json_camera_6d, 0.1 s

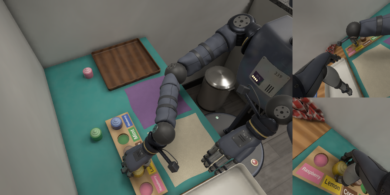R -32 275 780, 0 58 82, -90 36 -25, 42, tips 16 18 124, 21 75 125, 4 75 125, -13 69 122, -27 71 109. L 231 171 636, 0 57 82, 88 -38 27, 96, tips 15 12 123, 21 -106 124, 4 -106 125, -13 -107 122, -28 -104 102. Base. Camera 837, 0 -57 -82
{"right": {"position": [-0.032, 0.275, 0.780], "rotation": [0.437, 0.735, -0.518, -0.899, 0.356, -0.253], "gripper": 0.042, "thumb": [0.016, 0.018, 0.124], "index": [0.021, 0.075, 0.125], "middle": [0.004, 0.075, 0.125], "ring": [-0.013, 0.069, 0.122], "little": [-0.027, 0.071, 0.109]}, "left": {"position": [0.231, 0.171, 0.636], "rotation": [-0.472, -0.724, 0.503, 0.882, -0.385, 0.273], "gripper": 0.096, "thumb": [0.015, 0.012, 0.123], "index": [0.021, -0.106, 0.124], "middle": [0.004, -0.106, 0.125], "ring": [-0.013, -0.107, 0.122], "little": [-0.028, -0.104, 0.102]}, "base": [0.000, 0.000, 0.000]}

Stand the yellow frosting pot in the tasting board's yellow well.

{"right": {"position": [-0.032, 0.276, 0.781], "rotation": [0.437, 0.735, -0.518, -0.899, 0.357, -0.253], "gripper": 0.027, "thumb": [0.016, 0.029, 0.122], "index": [0.021, 0.067, 0.124], "middle": [0.004, 0.072, 0.124], "ring": [-0.013, 0.069, 0.122], "little": [-0.027, 0.071, 0.109]}, "left": {"position": [0.231, 0.171, 0.636], "rotation": [-0.472, -0.724, 0.503, 0.882, -0.385, 0.273], "gripper": 0.096, "thumb": [0.015, 0.012, 0.123], "index": [0.021, -0.106, 0.124], "middle": [0.004, -0.106, 0.125], "ring": [-0.013, -0.107, 0.122], "little": [-0.028, -0.104, 0.102]}, "base": [0.000, 0.000, 0.000]}
